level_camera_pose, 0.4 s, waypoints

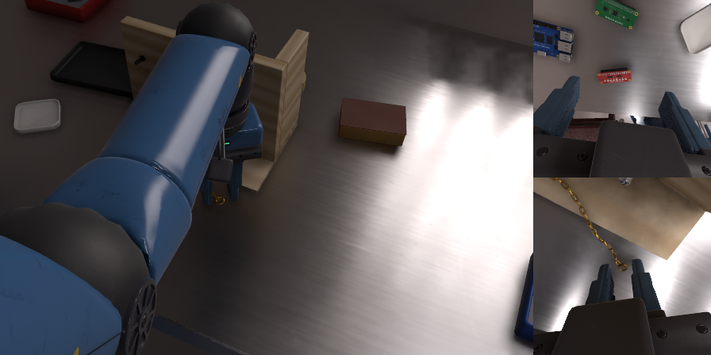R -36 508 435, -1 100 0, 96 0 27, 24. L -461 400 575, 0 100 0, 88 0 -47, 94. Base. Camera 532, 4 74 67, 100 -5 0
R491627359499600500596500527024 L385600394500600500588500453094 B500500500

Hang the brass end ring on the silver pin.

R491630359499600500596500527024
